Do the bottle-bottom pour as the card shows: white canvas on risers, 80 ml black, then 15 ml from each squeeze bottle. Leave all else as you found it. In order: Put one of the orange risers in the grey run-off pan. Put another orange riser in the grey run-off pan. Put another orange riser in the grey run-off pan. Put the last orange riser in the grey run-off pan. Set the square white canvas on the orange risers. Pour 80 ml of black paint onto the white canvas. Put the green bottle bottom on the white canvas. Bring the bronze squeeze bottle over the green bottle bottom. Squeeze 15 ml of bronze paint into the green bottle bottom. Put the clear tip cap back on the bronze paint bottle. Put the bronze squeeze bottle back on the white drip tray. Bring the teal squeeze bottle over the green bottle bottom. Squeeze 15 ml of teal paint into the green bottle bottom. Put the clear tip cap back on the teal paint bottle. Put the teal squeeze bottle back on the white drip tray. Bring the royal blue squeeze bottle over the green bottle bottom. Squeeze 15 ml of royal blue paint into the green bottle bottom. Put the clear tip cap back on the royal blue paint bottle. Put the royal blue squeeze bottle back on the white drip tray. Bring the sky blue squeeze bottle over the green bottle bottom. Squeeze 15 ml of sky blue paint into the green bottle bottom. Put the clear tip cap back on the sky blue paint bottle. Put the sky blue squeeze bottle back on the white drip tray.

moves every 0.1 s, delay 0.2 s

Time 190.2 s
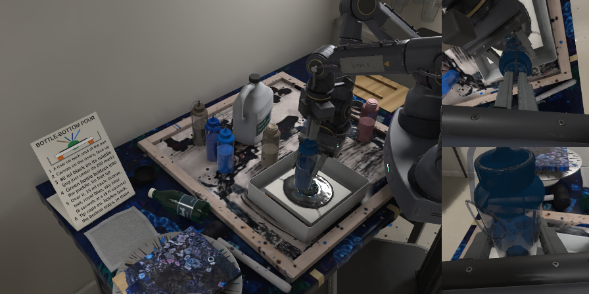C540 R559724485449541424417500556056e603633568 L562695489499600500528500404007e618605443

hold
L502503500
L502500500
R501495500500500500500 L502497500
L502496500
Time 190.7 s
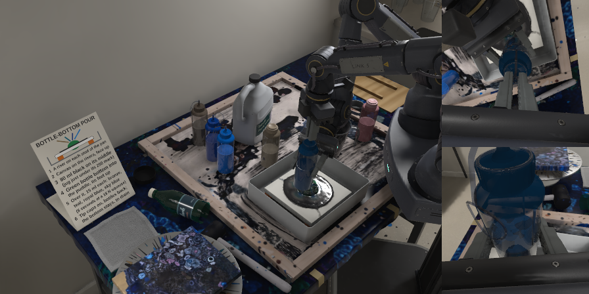C540 R559723485449540424417500556056e603633568 L562695489499600500528500404007e618605443

L502497501
hold
hold
hold
L502499500500500500529
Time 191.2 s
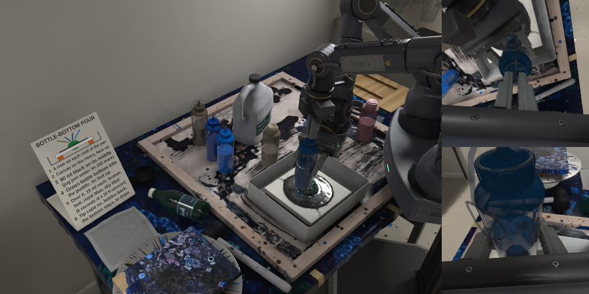C540 R559722485449540424417500556056e603632568 L562694489499600500528500404007e618605443

hold
hold
hold
hold
hold
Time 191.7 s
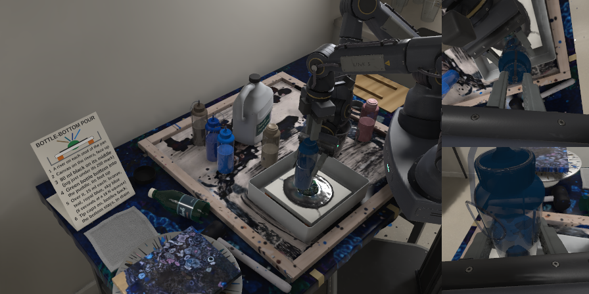C540 R559723485449541424417500556056e603632568 L562694489500600500528500404034e618605443

L501494500
L501485500
R503499513500501500500 L501474501
R504499535500502500500 L499464501
R505498552500502500500 L499468501
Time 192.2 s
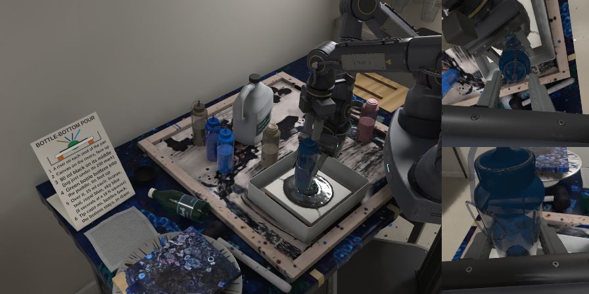C540 R559723485449541424417500556056e603632569 L562689489500600500528500404036e620605442

R505498556500502500500 L501484501
R505499556500503500500
R505499554
R505499555500502500500
R504498556500503501500
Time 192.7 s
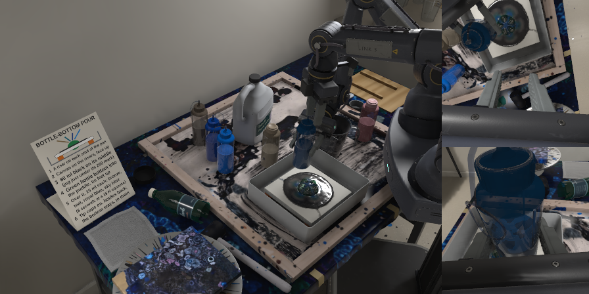C540 R561723513446541427420500560056e613630590 L562679489500600500528500404036e622604441

R505498555500503501500
R505499555500503500500
R504499555
R504499554500502500500
R504498555500503500500
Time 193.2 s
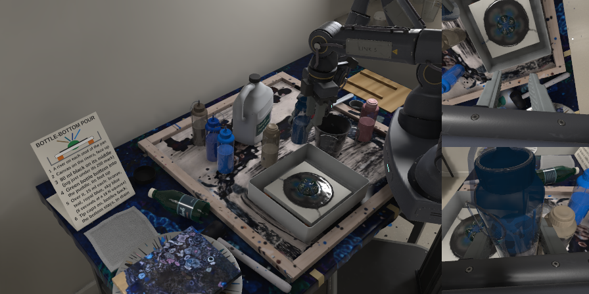C540 R563722546442541429423500563056e626628604 L562679489500600500528500404036e622604441

R505498555500503500500
R505498555500502501500
R504499555500502501500
R504499554500503500500
R504498554500503500500
